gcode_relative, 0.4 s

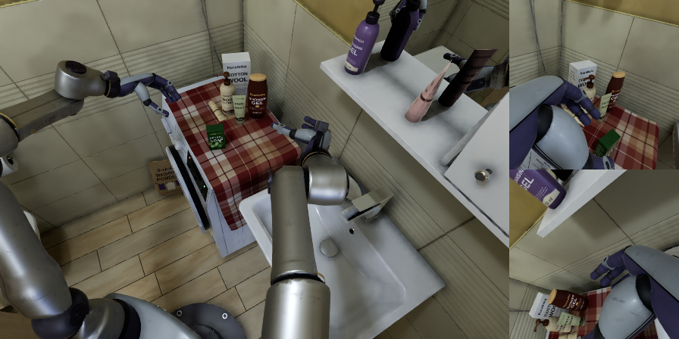R 649 -48 341, 37 89 -28, 79 -46 -40, 94, tips 16 -4 137, 28 107 138, 5 107 138, -17 107 133. L 597 335 264, 18 -69 -70, -97 -25 0, 56, tips 16 -15 137, 26 -87 138, 5 -88 138, -15 -88 134. Camera 185 -204 863, 48 27 -84, 51 -86 1

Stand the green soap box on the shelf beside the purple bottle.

T1 G91 G1 X-0.4 Y52.4 Z-53.5 A2.6 B-5.8 C3.2 S93.1
T2 G91 G1 X0.0 Y0.0 Z0.0 A0.0 B0.0 C0.0 S56.0
